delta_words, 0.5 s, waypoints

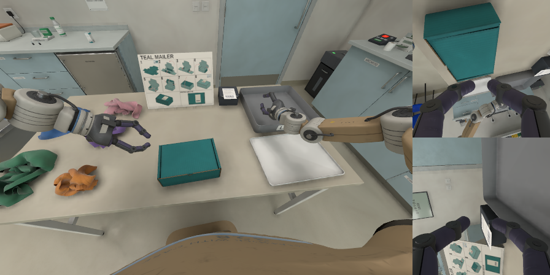R 301 431 605, -16 24 96, -6 97 -25, 29, tips 0 -23 146, 0 22 147. L -199 354 283, 64 73 25, -15 -21 97, 16, tips 0 16 146, 0 -16 147. Base. Head -10 50. Camera 560, 0 77 64, 100 0 0

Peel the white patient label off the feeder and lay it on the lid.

R right 0 tipaway 0t500500500i500500500 L right 0 tipaway 0 open 1t500500500i500500500 B505500577
